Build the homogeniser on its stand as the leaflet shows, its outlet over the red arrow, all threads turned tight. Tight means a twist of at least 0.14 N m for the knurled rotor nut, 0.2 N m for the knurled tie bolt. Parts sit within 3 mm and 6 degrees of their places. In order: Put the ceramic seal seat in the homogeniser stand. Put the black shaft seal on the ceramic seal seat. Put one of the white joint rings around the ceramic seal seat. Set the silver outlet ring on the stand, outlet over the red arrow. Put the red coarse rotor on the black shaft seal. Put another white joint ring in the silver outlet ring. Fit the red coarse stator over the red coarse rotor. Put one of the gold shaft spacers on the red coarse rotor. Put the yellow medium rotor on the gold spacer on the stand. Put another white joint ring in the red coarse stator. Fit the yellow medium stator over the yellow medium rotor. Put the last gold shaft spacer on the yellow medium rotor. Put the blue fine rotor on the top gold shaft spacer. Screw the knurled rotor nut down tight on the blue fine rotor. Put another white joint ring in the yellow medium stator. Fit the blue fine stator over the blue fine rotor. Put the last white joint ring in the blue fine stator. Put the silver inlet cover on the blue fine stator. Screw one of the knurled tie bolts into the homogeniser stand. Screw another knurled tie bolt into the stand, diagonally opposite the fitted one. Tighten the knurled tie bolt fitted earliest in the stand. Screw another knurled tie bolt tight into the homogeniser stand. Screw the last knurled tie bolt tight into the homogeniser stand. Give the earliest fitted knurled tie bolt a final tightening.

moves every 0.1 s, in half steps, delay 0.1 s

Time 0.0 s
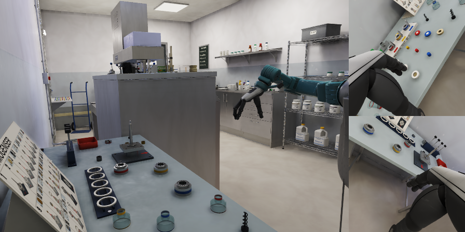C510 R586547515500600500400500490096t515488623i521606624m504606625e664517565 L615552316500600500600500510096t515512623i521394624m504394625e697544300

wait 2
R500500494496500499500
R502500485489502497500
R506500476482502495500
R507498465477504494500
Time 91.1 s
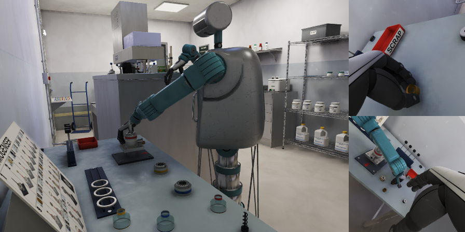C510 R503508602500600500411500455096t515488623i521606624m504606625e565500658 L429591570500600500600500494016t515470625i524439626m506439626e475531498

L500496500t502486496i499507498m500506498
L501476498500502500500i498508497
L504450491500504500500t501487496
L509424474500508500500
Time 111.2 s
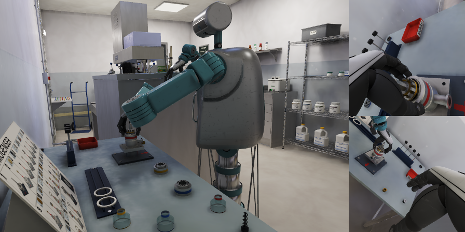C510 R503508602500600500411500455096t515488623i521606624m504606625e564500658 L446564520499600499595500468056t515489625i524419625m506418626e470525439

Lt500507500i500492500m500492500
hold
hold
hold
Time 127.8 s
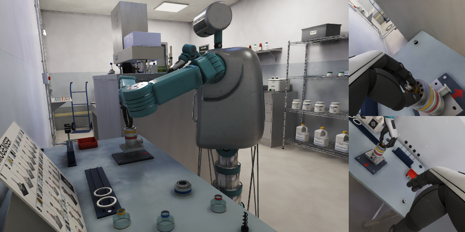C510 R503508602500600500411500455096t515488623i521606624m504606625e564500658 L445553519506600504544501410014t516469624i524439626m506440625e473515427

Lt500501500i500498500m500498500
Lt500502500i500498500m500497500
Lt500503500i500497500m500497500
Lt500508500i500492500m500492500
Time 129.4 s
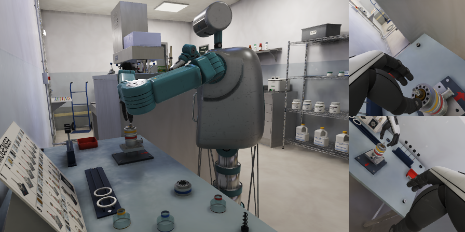C510 R503508602500600500411500455096t515488623i521606624m504606625e564500658 L444543519506600505545502411044t515482624i524423626m507423625e472512427

L454482461499484502500t500507500
L431506441499476502500
L415526427499470502500
L409540420497468503500
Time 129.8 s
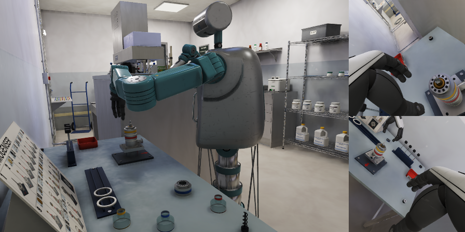C510 R503508602500600500411500455096t515488623i521606624m504606625e565500658 L434542510504600505556502417056t515489624i523418626m507417625e474510424

L407548421497468503500
L407552421497468503500
L409558422497468503500e503504497
L410560424497468503500
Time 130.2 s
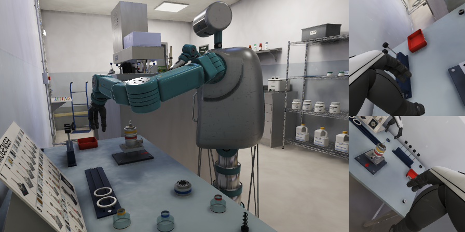C510 R503508602500600500411500455096t515488623i521606624m504606625e564500658 L412554491502600503575501434057t515489624i523417626m507417625e477511420

L410562424497470503500
L412566425496470501500
L413570427496470501500
L416574432497472503500
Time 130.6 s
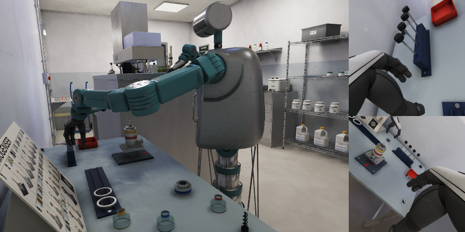C510 R503508602500600500411500455096t515488623i521606624m504606625e564500658 L393568475501600501588500452057t515489624i523417626m507417625e475515425

L422578437497474503500
L435574448497478503500
L457562466499484502500
L477546484499492502500
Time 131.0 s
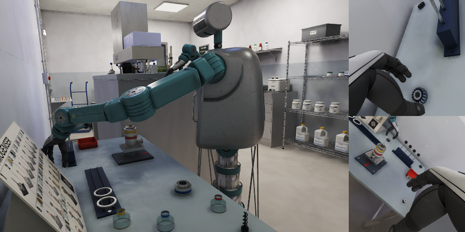C510 R503508602500600500411500455096t515488623i521606624m504606625e564500658 L381581465500600500594500465057t515489624i523417626m507417625e471519433

L490524494
hold
hold
hold
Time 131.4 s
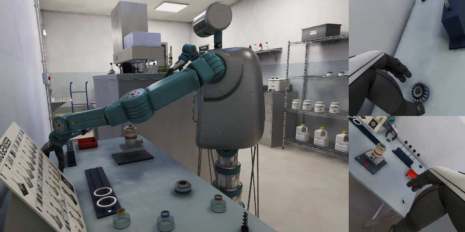C510 R503508602500600500411500455096t515488623i521606624m504606625e564500658 L379585463499600500595500467057t515489624i523417626m507417625e469521438

L499514502t500497500i500501500m500502500
L499526504t500493500i500504500m500505500
L499530504500498500500
L499526502t500493500i500506500m500507500
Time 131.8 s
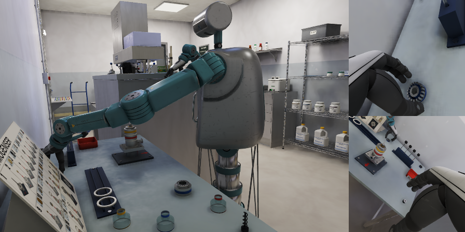C510 R503508602500600500411500455096t515488623i521606624m504606625e564500658 L379589464499600500595500468050t515485625i523420626m506420625e469522439

L499516502t500490500i500510500m500510500
Lt500489500i500513500m500512500
Lt500490500i500512500m500511500
Lt500497499i500501499m500501499
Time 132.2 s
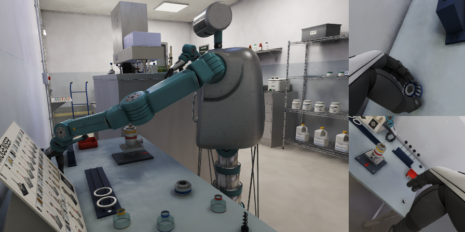C510 R503508602500600500411500455096t515488623i521606624m504606625e564500658 L378591464499600500595501468032t515477625i524431626m507431626e469524442

Lt501491497i500501498m500502498
L502498499t501487496i499503498m500503497
L503478503502502499500m500505498
L509454508t501488498i499507499m499508498
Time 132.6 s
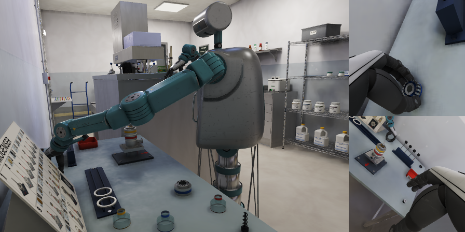C510 R503508602500600500411500455096t515488623i521606624m504606625e564500658 L379590464500600500595500468031t515475624i524430625m507429625e469523441

L525432522500506500500i499508499
L546422539499512498500e520466438
L562420551499516498500i499506499
L573424558500518500500
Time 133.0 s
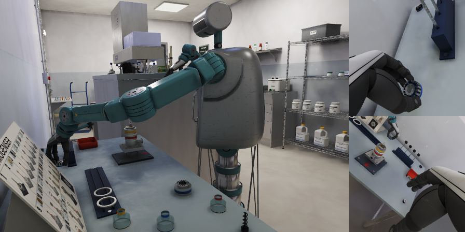C510 R503508602500600500411500455096t515488623i521606624m504606625e564500658 L385577470500600500593500463030t515476624i524431626m506431625e472519432

L578428563500520500500
L579430567501520498500
L580432569501520498500
L582434568501520498500
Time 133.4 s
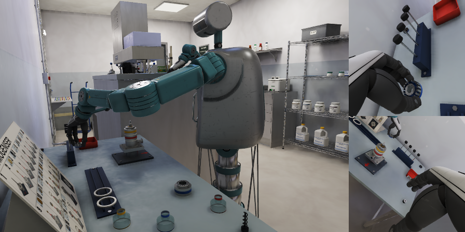C510 R503508602500600500411500455096t515488623i521606624m504606625e564500658 L401562483499600499587500450030t515476625i524431626m506431625e476514423

L582436570499522498500
L582440570499522498500
L585444571501522498500e491486505
L585446573502522499500e485486513
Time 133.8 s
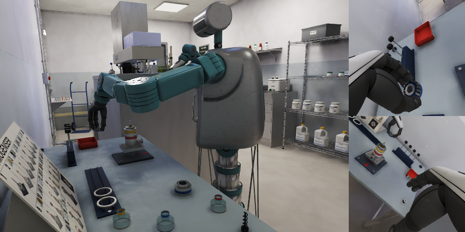C510 R503508602500600500411500455096t515488623i521606624m504606625e564500658 L421548499499600499577500436030t515476625i524431626m506431625e476510421

L588450575500522500500e479490523
L588458575499522498500t500487496m501506498
L580472569499520498500
L568488557499518498500
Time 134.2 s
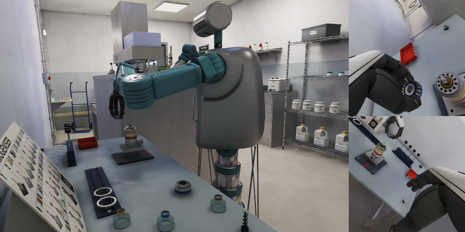C510 R503508602500600500411500455096t515488623i521606624m504606625e565500658 L439539514499600499567500426030t515476624i524431626m506431625e471509427

L548508538501514498500
L527520523502508499500
L511518509
hold
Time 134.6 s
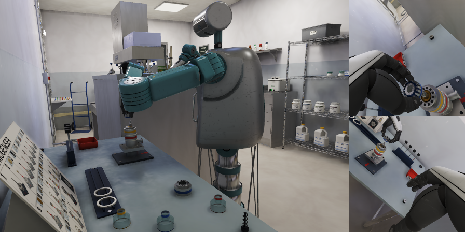C510 R503508602500600500411500455096t515488623i521606624m504606625e565500658 L446542520499600500562500421030t515476624i524431626m507430625e470511430

hold
hold
L500518500502502499500
L500534500
L500540500
